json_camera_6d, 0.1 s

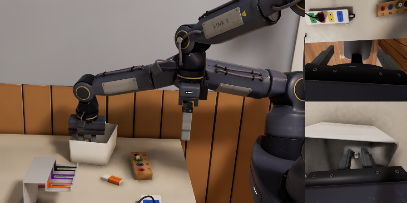R -210 158 1309, -6 89 45, -100 -4 -6, 23. L 85 62 1025, -5 94 33, 10 -32 94, 110. Camera 604, 5 -94 -33
{"right": {"position": [-0.210, 0.158, 1.309], "rotation": [0.038, 0.452, -0.891, -0.997, -0.038, -0.062], "gripper": 0.023}, "left": {"position": [0.085, 0.062, 1.025], "rotation": [-0.994, -0.080, 0.074, 0.096, -0.319, 0.943], "gripper": 0.110}}

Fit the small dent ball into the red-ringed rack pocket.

{"right": {"position": [-0.210, 0.158, 1.309], "rotation": [0.038, 0.452, -0.891, -0.997, -0.039, -0.063], "gripper": 0.020}, "left": {"position": [0.085, 0.062, 1.025], "rotation": [-0.994, -0.081, 0.074, 0.096, -0.319, 0.943], "gripper": 0.110}}
